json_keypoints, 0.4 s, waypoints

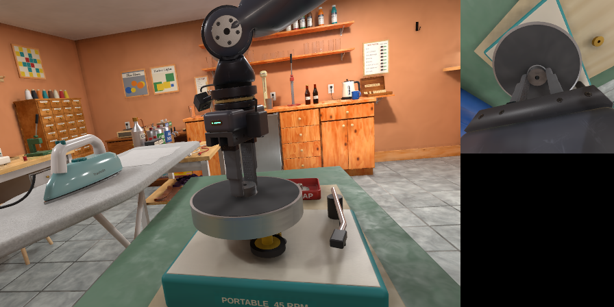R 552 258 167, 0 -1 -100, -3 -100 1, 37. Base. Camera 350 627 303, 50 -84 -20, -86 -49 -12
{"arm": {"points": [551.5, 258.9, 286.6, 552.9, 286.5, 166.4, 551.3, 230.0, 166.7]}, "base": [0.0, 0.0, 0.000]}

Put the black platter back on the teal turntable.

{"arm": {"points": [551.7, 259.0, 277.8, 552.6, 268.5, 157.7, 552.0, 248.5, 157.8]}, "base": [-0.1, 0.0, 0.000]}
